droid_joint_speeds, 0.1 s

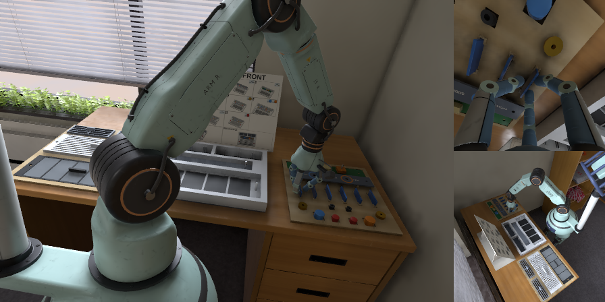R joints 47 33 104 14 36 -150, 310 -364 28, 1 0 -100, -4 100 0, 21, tips 0 -19 146, 16 9 146, -16 9 146. Torso joints 193. Base. Camera -364 -177 562, 84 7 -54, 13 -99 7

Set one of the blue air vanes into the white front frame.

[0.00, 0.01, 0.00, 0.00, -0.01, 0.00, 0.91, 0.000, 0.025, 0.000, -0.021, -0.011, -0.001, 0.021, -0.011, -0.001, 0.000, 0.000, 0.000, 0.00]
